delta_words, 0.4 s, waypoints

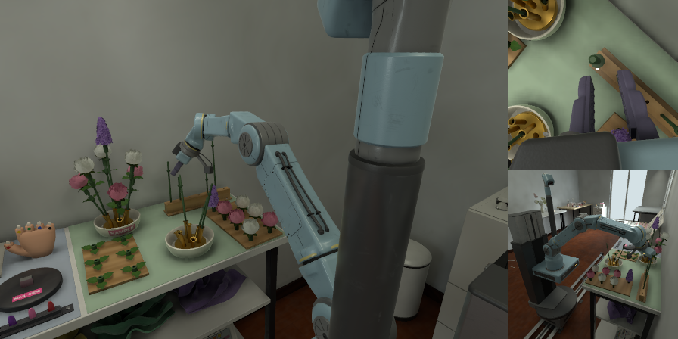R -269 371 984, -58 81 5, 7 -1 100, 23. Base. Camera 534, 0 35 94, 100 0 0

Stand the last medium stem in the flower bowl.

R left 24 down 24 away 7 B500500500
